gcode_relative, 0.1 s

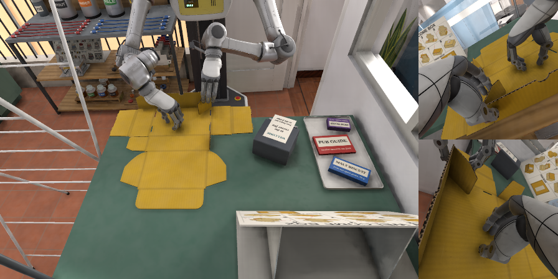R 705 -106 18, 3 -1 -100, 42 91 0, 27, tips 15 30 133, 24 73 135, 6 74 135, -11 75 131. L 620 28 66, 19 -14 -97, -98 -1 -19, 36, tips 14 -24 134, 24 -76 135, 7 -75 135, -11 -75 131. Base. Camera 1401 107 690, -66 -7 -75, -3 100 -7

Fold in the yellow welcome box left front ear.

T1 G91 G1 X0.0 Y0.0 Z0.0 A0.0 B0.0 C0.0 S29.2
T1 M100 (thumb) -1.0 -1.1 -0.1
T1 M100 (middle) 0.0 1.1 0.0
T2 G91 G1 X-1.5 Y1.6 Z10.0 A0.0 B0.0 C0.0 S30.8
